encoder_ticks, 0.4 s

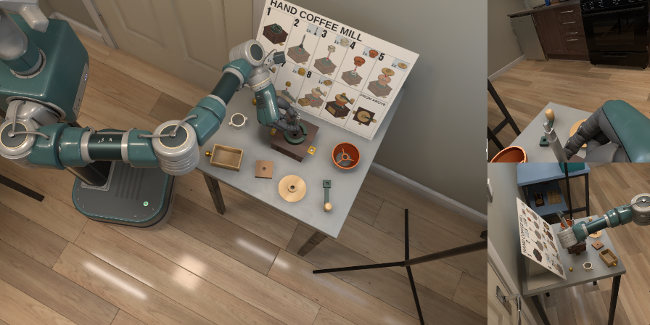R joints 92 -3 -105 70 -133 108 2, 666 42 144, 76 -7 -65, -9 -100 0, 0, tips 15 37 124, 16 57 125, 7 45 63, -10 42 56, -22 41 51. Torso joints 628. Base. Camera 612 -424 1283, -6 28 -96, 99 15 -2
3092,2018,853,2847,530,3281,2073,0,15,37,124,16,57,125,7,45,63,-10,42,56,-22,41,51,628,0,0,2048

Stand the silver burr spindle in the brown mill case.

3017,2010,896,2812,438,3290,2057,0,16,48,121,18,47,122,7,44,64,-11,42,56,-21,41,52,628,0,0,2048
